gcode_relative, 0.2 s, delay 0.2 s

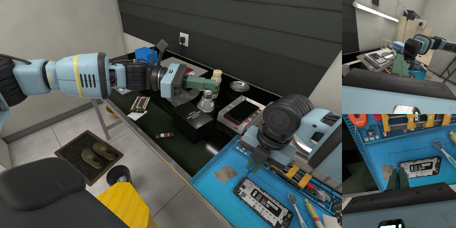R 548 -16 76, 0 1 -100, -20 -98 -1, 7. L 565 161 287, 34 -94 0, -94 -34 1, 0. Base. Camera 201 46 507, 63 41 -66, 55 -84 0

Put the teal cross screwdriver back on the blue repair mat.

T1 G91 G1 X-0.7 Y0.4 Z-0.1 A0.1 B0.0 C24.2 S4.7
T2 G91 G1 X0.0 Y0.0 Z0.0 A0.0 B0.0 C0.0 S0.4
